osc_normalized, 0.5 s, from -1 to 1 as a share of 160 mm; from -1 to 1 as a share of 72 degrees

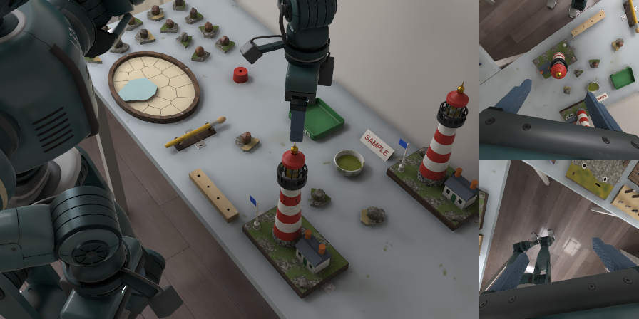R 347 -332 1176, 0 0 -100, 0 -100 0, 110. L 485 110 1167, 0 0 -100, -9 100 0, 91. Base. Camera 583 -626 1850, -18 66 -73, 97 26 -1

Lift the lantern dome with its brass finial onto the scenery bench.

[0.000, 0.000, 0.000, 0.000, 0.000, 0.000, -1.00, -0.018, -0.014, -0.462, 0.007, 0.001, 0.160, 0.02, 0.000, 0.000, 0.000]
